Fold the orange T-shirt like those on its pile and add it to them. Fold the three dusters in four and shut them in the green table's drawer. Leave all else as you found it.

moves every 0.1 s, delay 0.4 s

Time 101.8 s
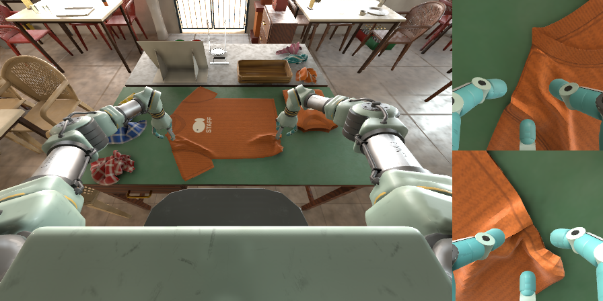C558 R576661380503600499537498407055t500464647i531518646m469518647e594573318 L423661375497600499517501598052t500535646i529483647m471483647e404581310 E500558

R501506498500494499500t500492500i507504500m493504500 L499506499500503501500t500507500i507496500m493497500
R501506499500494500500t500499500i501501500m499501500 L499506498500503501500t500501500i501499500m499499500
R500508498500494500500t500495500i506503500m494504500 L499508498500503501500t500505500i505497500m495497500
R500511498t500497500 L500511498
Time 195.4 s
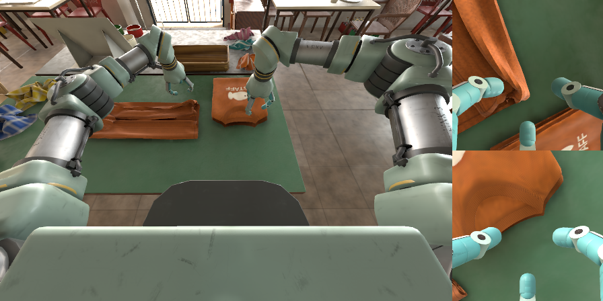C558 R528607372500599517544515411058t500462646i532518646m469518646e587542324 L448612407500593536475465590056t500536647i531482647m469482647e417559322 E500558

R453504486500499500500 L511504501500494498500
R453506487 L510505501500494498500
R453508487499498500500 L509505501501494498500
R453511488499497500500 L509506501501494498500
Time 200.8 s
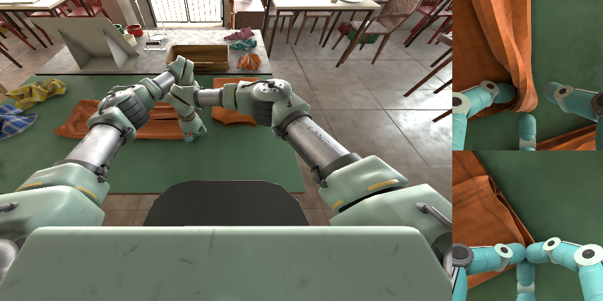C558 R465638357500599514552512415005t500487640i509503639m491504639e529563324 L459635412499593537449468580034t500527646i521488645m479488645e434571324 E500558

R498501498t500473499 L498500498t500499500i499501500m501501500
Rt500486499i495497500m501498501 Lt500486494i482510491m517510491
R499500499t500510499i497498500 L499500498t500476487i470517479m530517479
R499500500i496498500m501498501 Lt500500502i503498503m498498503
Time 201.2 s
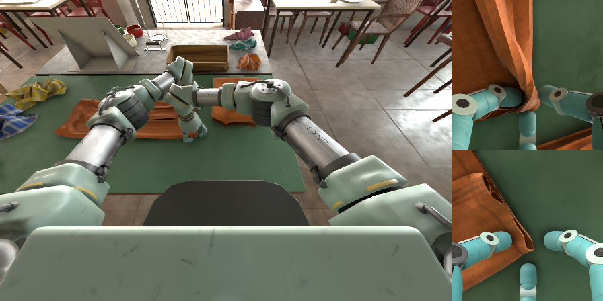C558 R465638357500599514551512415034t500474647i523513647m481512646e528563324 L459636412499593537449467579018t500520644i513492643m486492643e434572324 E500558

Rt500512500m500498501 L499500498t500504503i502497503m500498503
Rt500512500i498499500 Lt500492497i489505494m513506494
Rt500512500 Lt500479487i474514480m527515479
R501500499t500513500 Lt500483491i480511486m521511485
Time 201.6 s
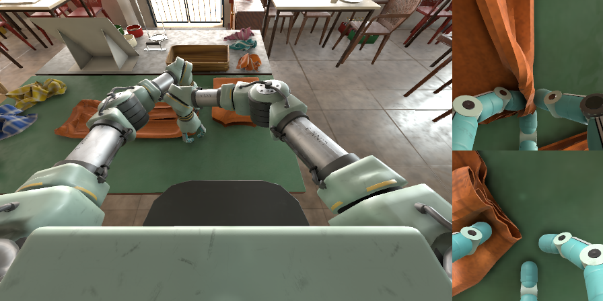C558 R464638357500599514552512415042t500454647i518511647m484511645e528563324 L458636412499593537449468579004t500512642i507497641m490496641e434572324 E500558

Rt500513500i498499500m500498501 Li480510487
Ri499499500m498499501 Lt500487493m519509487
Rt500511495i483490492m514491493 L500498498i481509487
R501501499t500521488i470482479m528483481 Lt500488494i482509489m518509488
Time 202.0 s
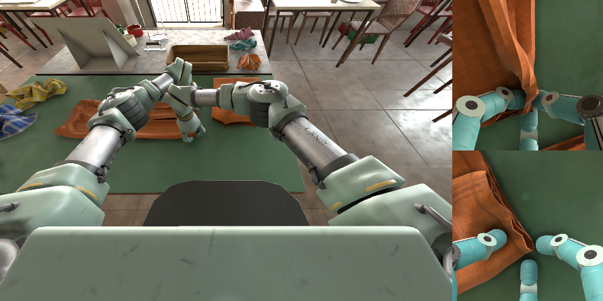C558 R463638357500599514552512415027t500470647i516509647m486510646e527563323 L458637412499593537449468580003t500511643i508497642m492497642e434572324 E500558

Rt500528482i464479469m535479470 Lt500480488i474514479m527514479
R500499499t500522486i470484473m530484474 Lt500478486i472515476m529515475
Lt500477485i471515474m530515474
L500499498
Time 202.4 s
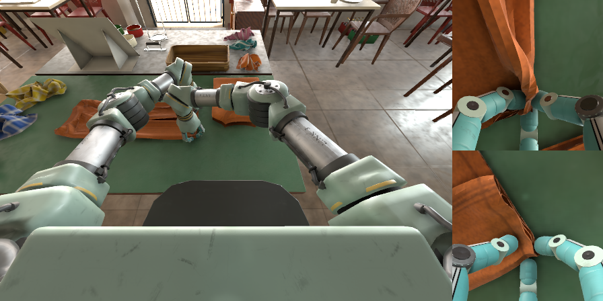C558 R463638358500599514552512415015t500481646i512507646m488508645e527563323 L458637412499593537449468580003t500511643i508497643m491497643e434572324 E500558

hold
Ri470485473 Li470516474
hold
hold
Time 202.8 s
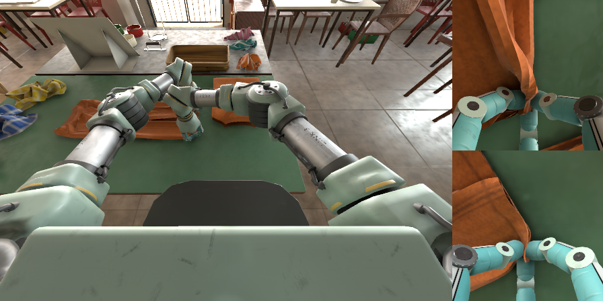C558 R463639358500599514552512415001t500487643i506501643m493502642e527563323 L457637412499593537449468580002t500510643i508497643m492497643e434572324 E500558

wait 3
R499492498 L499492498
R498485498 L498484498
R495473498 L496473499
R494465498 L495466499
R493459498 L494461499
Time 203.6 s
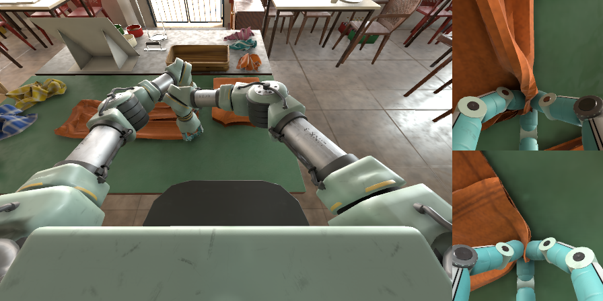C558 R463639358500599514552512415001t500487643i506501643m493502642e527563323 L457637412499593537449468580002t500510643i508497643m492497643e434572324 E500558

R493457497 L494458499
R493457498501500502500e496479501 L494458498501500500500
R492456498503500503500 L494457499503500500500
R493457498504500504500 L494457498505500500500
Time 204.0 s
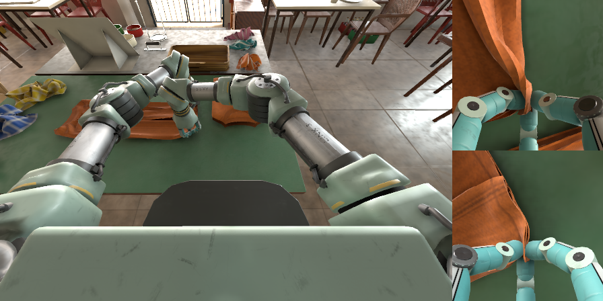C558 R461629357500599514552512415001t500487643i506501643m493502642e526557324 L456628413499593538449467579002t500510643i508497643m492497643e430567324 E500558

R493457498505500505500 L493457498505500500500
R493457498506500505500 L493457498506500500500
R493456498506500505500 L493458499506500500500
R493457498506500505500 L493458499506500500500
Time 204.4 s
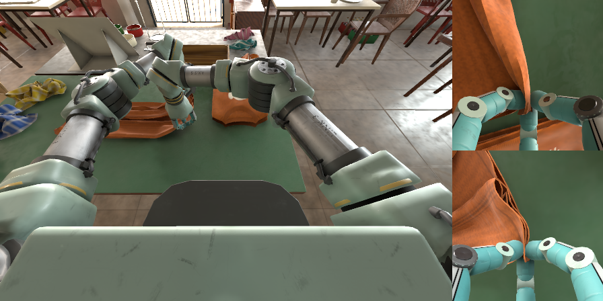C558 R459617357498599516551515415001t500487643i506501643m493501642e526551324 L454616413499592539449466579002t500510643i508497643m492497643e426562324 E500558

R493457498506499505500 L493457499506500500500
R492457499506499505500 L493457498505500500500
R492458499505499505500 L493458498505500500500
R493463498504500505500 L494464498505500500500
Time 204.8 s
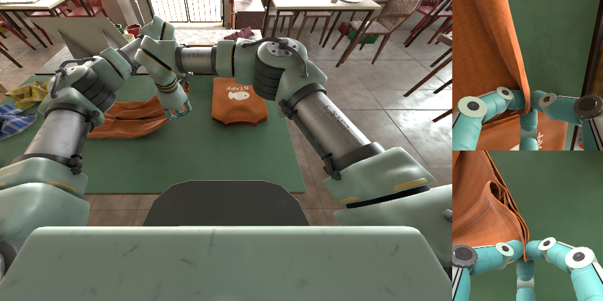C558 R456603357493597522550523417001t500487643i506501643m493501642e528542324 L451603413499589545449461576002t500510643i508497643m492497643e420555323 E500558

R495471498504500504500 L496471499504500500500
R498482498 L498481499
R500490499
hold
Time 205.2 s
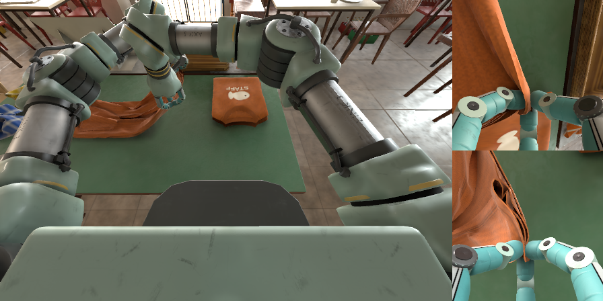C558 R453590357487595528550531419001t500487643i506501643m493501642e529535324 L448589413499586550449456574002t500510643i508497643m492497643e415549322 E500558

hold
hold
hold
hold
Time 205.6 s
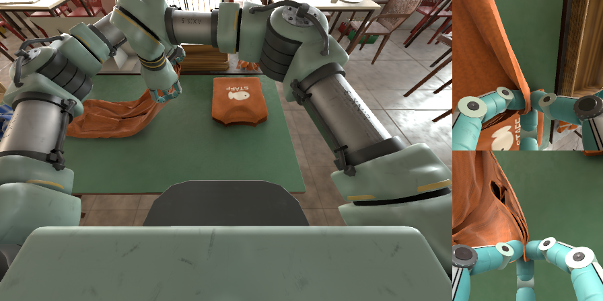C558 R451584357485594531549534420001t500487643i506501643m493501642e529531324 L447583413499585553449455573002t500510643i508497643m492497643e414546321 E500558

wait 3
B500504500
B500511500
B500521500
B499530500
B499539500
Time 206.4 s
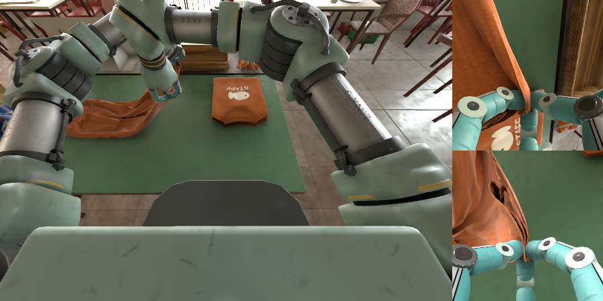C558 R451584357485594531549534420001t500487643i506501643m493501642e529530323 L447583413499585553449455573002t500510643i508497643m492497643e414545321 E500558

B499546500
B499552500
B499557500
B499560500
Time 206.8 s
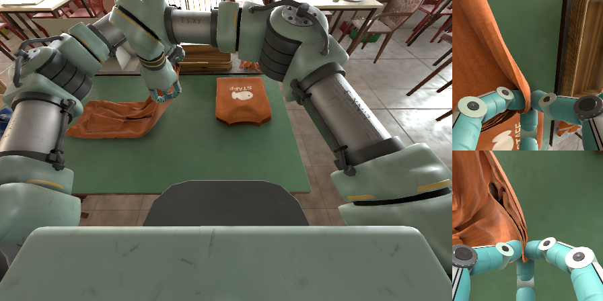C558 R451584357484594531549534420001t500487643i506501643m493501642e527530323 L447583413499585553449454573002t500510643i508497643m492497643e412546321 E500558

B499562500
B499562501
B499561501
B499558500
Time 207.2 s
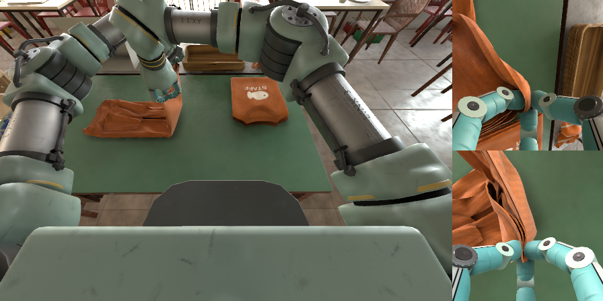C558 R451584357485594531549534420001t500487643i506501643m493501642e529530323 L447583413499585553449455573002t500510643i508497643m492497643e413546321 E500558

B499553500
L503498498 B499547500
B499540500
B499533500
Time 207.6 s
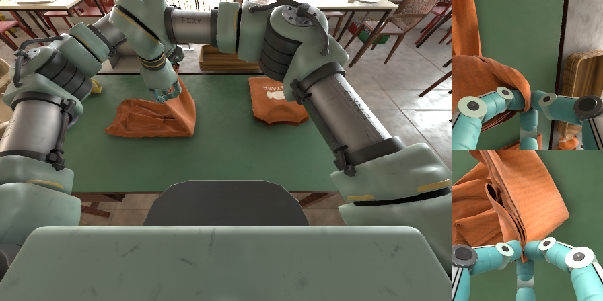C558 R451584357485594531549534420001t500487643i506501643m493501642e529530323 L447583413500585553449455573002t500510643i508497643m492497643e414546321 E500558

B499524500
B500514500
hold
hold
